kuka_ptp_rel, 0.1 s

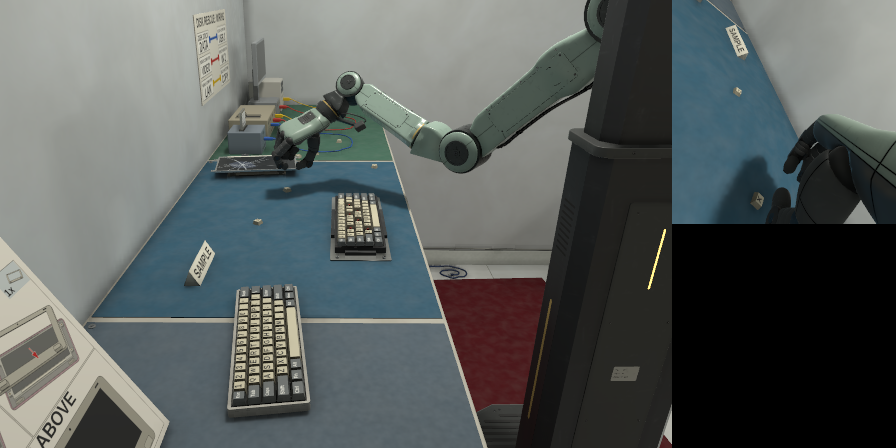R joints -52 37 77 38 -81 -70, 405 633 66, 15 30 -94, -53 83 17, 11, tips 22 35 129, 23 78 131, 8 53 90, -13 48 80. Torso joints 600. Base. Camera -941 527 505, 91 -1 -41, -1 -100 0

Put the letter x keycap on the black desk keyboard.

PTP_REL {A1 -0.12, A2 2.28, A3 -4.51, A4 -0.41, A5 -0.61, A6 0.49}
GRIP(10.8)
